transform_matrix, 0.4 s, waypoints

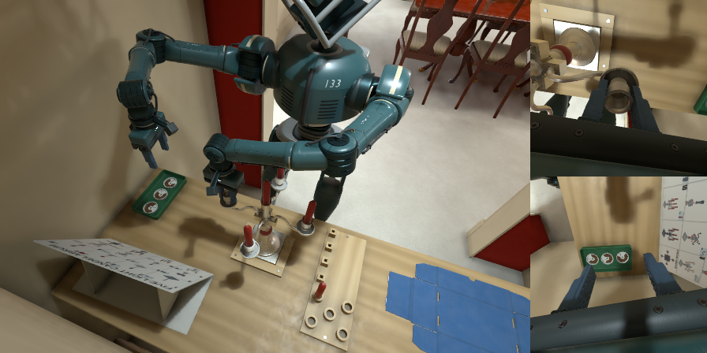R 437 -339 362, 0 0 -100, 98 20 -1, 66. L 408 -139 235, 1 4 -100, -2 -100 -4, 30. Base. Camera 840 176 961, -59 -26 -77, -41 91 1
right matrix: -0.205 0.979 -0.005 0.437 0.979 0.205 -0.003 -0.339 -0.002 -0.005 -1.000 0.362; gripper: 0.066
left matrix: 1.000 -0.024 0.005 0.408 -0.024 -0.999 0.044 -0.139 0.004 -0.044 -0.999 0.235; gripper: 0.030
base: 0.000 0.000 0.000

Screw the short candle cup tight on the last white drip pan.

right matrix: -0.205 0.979 -0.005 0.437 0.979 0.205 -0.003 -0.340 -0.002 -0.005 -1.000 0.362
left matrix: 0.564 -0.826 0.005 0.407 -0.825 -0.563 0.045 -0.139 -0.034 -0.029 -0.999 0.235; gripper: 0.021
